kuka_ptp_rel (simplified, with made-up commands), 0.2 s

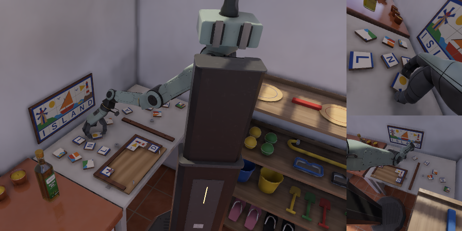R joints -54 37 37 37 -59 -75, 355 584 26, 0 -1 -100, -41 91 -1, 66, tips 20 14 149, 31 98 150, 8 99 150, -13 49 80. Torso joints 755. Base. Camera -949 225 1145, 81 -6 -59, -1 -100 8

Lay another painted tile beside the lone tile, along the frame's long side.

PTP_REL {A1 -0.01, A2 0.77, A3 -2.68, A4 0.72, A5 1.52, A6 -1.36}
GRIP(56.3)
SET_thumb({thumb_x 0.0, thumb_y 3.0, thumb_z 0.0})
SET_index({index_x 0.0, index_y -3.0, index_z 0.0})
SET_middle({middle_x 0.0, middle_y -3.0, middle_z 0.0})
